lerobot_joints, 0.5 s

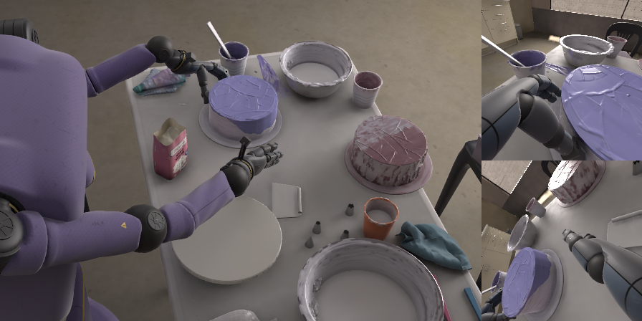R joints 68 -18 -75 30 -79 20 -124, 606 234 93, -17 97 -19, 85 4 -53, 27, tips 51 88 64, 26 130 84, 7 130 84. L joints 15 28 20 92 37 -59 47, 560 485 51, 42 -51 -75, -64 -75 15, 83, tips 16 11 104, 26 -92 107, 7 -92 107. Torso joints 232. Camera 375 -972 1326, 12 68 -73, 99 -14 4
{"right_j1.pos": 68.0, "right_j2.pos": -17.6, "right_j3.pos": -74.7, "right_j4.pos": 29.6, "right_j5.pos": -79.0, "right_j6.pos": 19.8, "right_j7.pos": -124.3, "right_grip.pos": 32, "right_thumb_x.pos": 50.7, "right_thumb_y.pos": 87.9, "right_thumb_z.pos": 63.7, "right_index_x.pos": 26.3, "right_index_y.pos": 130.2, "right_index_z.pos": 84.3, "right_middle_x.pos": 7.2, "right_middle_y.pos": 130.2, "right_middle_z.pos": 84.3, "left_j1.pos": 15.1, "left_j2.pos": 27.8, "left_j3.pos": 20.0, "left_j4.pos": 91.6, "left_j5.pos": 37.0, "left_j6.pos": -58.9, "left_j7.pos": 46.8, "left_grip.pos": 100, "left_thumb_x.pos": 15.9, "left_thumb_y.pos": 10.9, "left_thumb_z.pos": 104.1, "left_index_x.pos": 26.3, "left_index_y.pos": -91.8, "left_index_z.pos": 106.6, "left_middle_x.pos": 7.2, "left_middle_y.pos": -91.8, "left_middle_z.pos": 106.6, "t1.pos": 231.8}

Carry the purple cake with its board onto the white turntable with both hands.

{"right_j1.pos": 68.0, "right_j2.pos": -18.3, "right_j3.pos": -74.0, "right_j4.pos": 28.5, "right_j5.pos": -78.6, "right_j6.pos": 19.9, "right_j7.pos": -125.4, "right_grip.pos": 32, "right_thumb_x.pos": 50.8, "right_thumb_y.pos": 87.8, "right_thumb_z.pos": 63.7, "right_index_x.pos": 26.3, "right_index_y.pos": 129.9, "right_index_z.pos": 83.7, "right_middle_x.pos": 7.2, "right_middle_y.pos": 129.9, "right_middle_z.pos": 83.7, "left_j1.pos": 16.2, "left_j2.pos": 24.6, "left_j3.pos": 17.3, "left_j4.pos": 94.5, "left_j5.pos": 31.5, "left_j6.pos": -60.0, "left_j7.pos": 50.8, "left_grip.pos": 100, "left_thumb_x.pos": 16.7, "left_thumb_y.pos": 10.8, "left_thumb_z.pos": 104.2, "left_index_x.pos": 26.3, "left_index_y.pos": -91.8, "left_index_z.pos": 106.6, "left_middle_x.pos": 7.2, "left_middle_y.pos": -91.8, "left_middle_z.pos": 106.6, "t1.pos": 231.8}
